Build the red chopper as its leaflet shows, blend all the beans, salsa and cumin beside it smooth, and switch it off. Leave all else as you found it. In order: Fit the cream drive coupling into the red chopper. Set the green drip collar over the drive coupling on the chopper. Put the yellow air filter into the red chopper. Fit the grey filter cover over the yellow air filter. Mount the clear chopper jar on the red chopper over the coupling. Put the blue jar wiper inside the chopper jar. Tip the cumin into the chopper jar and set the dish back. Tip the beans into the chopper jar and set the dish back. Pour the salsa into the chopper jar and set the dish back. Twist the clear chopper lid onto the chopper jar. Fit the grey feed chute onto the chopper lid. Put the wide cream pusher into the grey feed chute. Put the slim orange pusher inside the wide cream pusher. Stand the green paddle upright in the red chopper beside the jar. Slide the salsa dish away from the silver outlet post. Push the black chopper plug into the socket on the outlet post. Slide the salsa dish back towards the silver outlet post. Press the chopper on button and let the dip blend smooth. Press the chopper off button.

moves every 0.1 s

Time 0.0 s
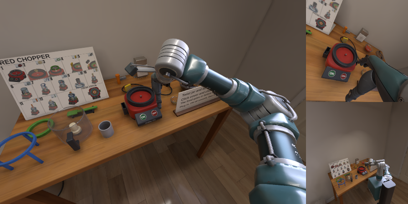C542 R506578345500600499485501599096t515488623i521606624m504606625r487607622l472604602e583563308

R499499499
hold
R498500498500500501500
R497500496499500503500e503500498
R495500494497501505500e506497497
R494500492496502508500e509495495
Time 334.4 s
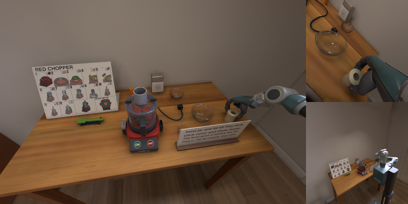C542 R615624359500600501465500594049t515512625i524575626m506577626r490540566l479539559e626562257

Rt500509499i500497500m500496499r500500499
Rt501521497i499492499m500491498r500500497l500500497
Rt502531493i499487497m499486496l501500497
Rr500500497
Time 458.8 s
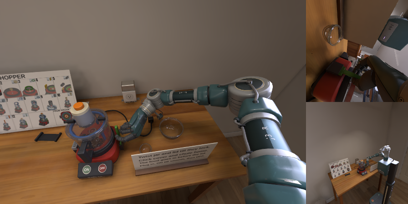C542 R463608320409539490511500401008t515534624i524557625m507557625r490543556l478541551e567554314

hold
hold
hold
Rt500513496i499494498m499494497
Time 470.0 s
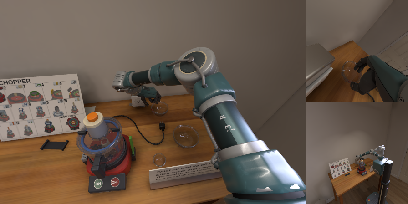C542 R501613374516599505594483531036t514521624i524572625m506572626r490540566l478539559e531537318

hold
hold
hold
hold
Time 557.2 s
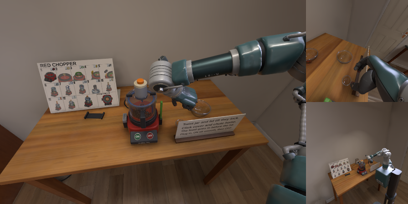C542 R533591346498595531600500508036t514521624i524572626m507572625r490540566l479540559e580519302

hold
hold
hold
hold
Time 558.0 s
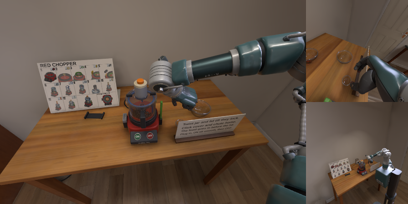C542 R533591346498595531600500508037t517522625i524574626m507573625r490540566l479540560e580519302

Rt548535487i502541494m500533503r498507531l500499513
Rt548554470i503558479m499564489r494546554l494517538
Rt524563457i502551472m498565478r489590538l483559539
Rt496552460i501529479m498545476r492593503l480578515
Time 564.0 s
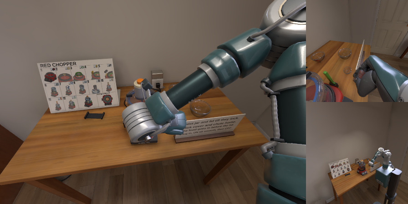C543 R519597326496581559600500506000t521544580i518548625m506543575r490540567l478539560e561515307

R470515474512500501500e437496507
R471517481507500501500e445508508
R472520490503500501500
R472521495
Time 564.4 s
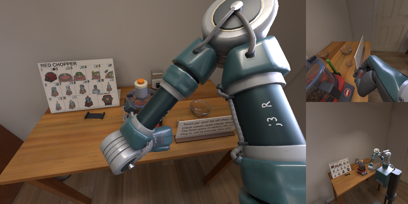C543 R508604320496574567600500506000t521544580i518548625m506543575r490540567l478539560e539517310

R471523499
R469524502
R469526504e475535511
R470526504e484546515
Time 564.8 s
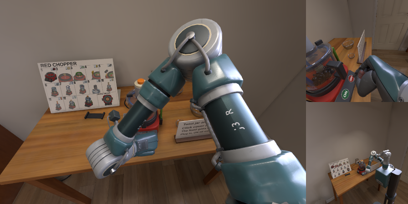C543 R496614322497574567600500506000t521544580i518548625m506543575r490540567l478539560e526527314

R473524503e489546514
R476520503e490539509
R483514502e493528505
R489508500e498520504
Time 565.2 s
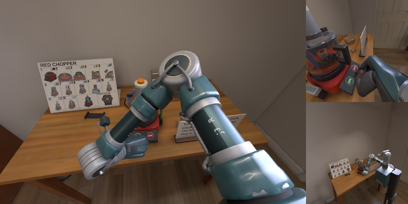C542 R487619321495575566600500508000t521544580i518548625m506543575r490540567l478539560e521541317

R495503499
hold
hold
hold
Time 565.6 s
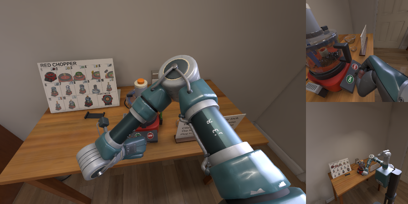C542 R486620321495575566600500508000t521544580i518548625m506543575r490540567l478539560e520544317

hold
hold
R500500500
hold
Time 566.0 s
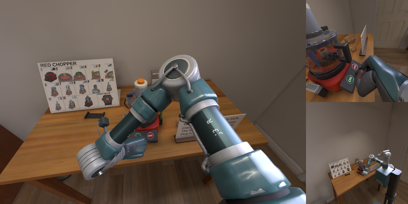C542 R486620322495574566600500508000t521544580i518548625m506543575r490540567l478539560e521543317

hold
hold
hold
hold
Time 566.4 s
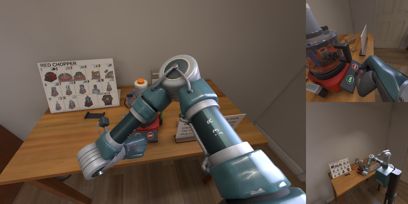C542 R486620322495574567600500508000t521544580i518548625m506543575r490540567l478539560e521543318

hold
hold
hold
hold
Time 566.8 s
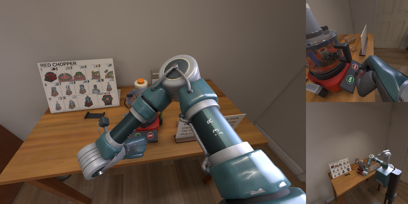C542 R486620322495574567600500508000t521544580i518548625m506543575r490540567l478539560e521543318

hold
hold
hold
hold
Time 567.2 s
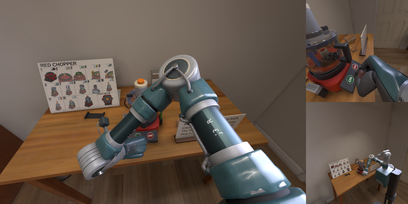C542 R486620322495574567600500508000t521544580i518548625m506543575r490540567l478539560e521543318

hold
hold
hold
hold
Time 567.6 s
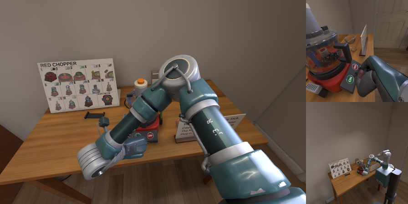C542 R486620322495574567600500508000t521544580i518548625m506543575r490540567l478539560e521543318

hold
hold
hold
hold
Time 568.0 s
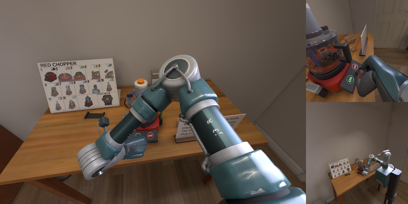C542 R486620322495574567600500508000t521544580i518548625m506543575r490540567l478539560e521543318

hold
hold
hold
hold
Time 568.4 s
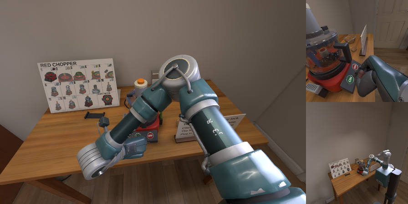C542 R486620322495574567600500508000t521544580i518548625m506543575r490540567l478539560e521543318

hold
hold
hold
hold
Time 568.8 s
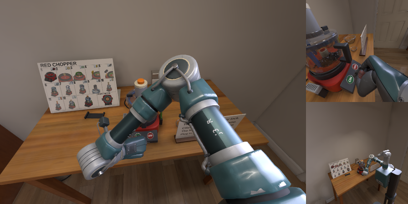C542 R486620322495574567600500508000t521544580i518548625m506543575r490540567l478539560e521543318

hold
hold
hold
hold
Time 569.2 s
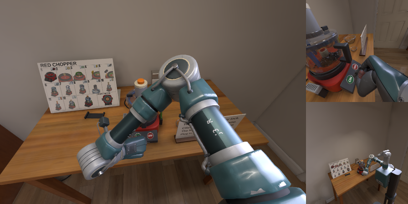C542 R486620322495574567600500508000t521544580i518548625m506543575r490540567l478539560e521543318

hold
hold
hold
hold
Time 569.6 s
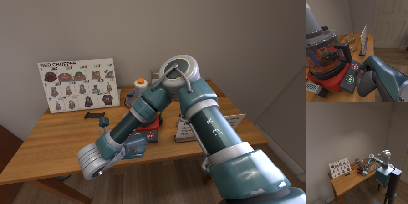C542 R486620322495574567600500508000t521544580i518548625m506543575r490540567l478539560e521543318

hold
hold
hold
hold
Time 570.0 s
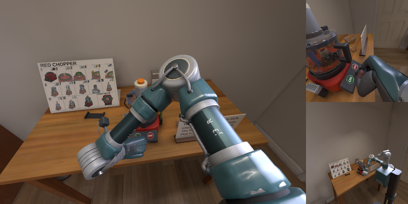C542 R486620322495574567600500508000t521544580i518548625m506543575r490540567l478539560e521543318

hold
hold
hold
hold
